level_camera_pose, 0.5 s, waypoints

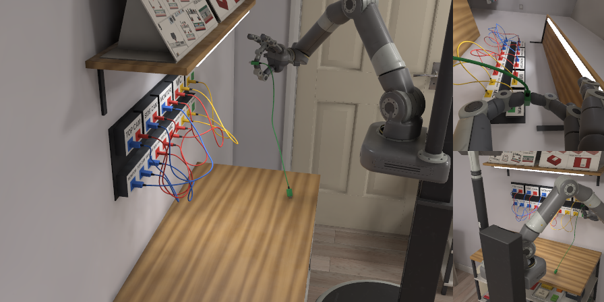R 116 569 2007, -69 -7 -72, 5 -100 5, 6, tips 0 -18 157, 30 102 173, 0 11 160, -30 93 177. Base. Camera 1852, 0 42 91, 100 -1 0
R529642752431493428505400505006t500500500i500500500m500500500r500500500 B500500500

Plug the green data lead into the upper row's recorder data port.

R512646755430493429505400505000t500517490i500495502m500474481r500502499
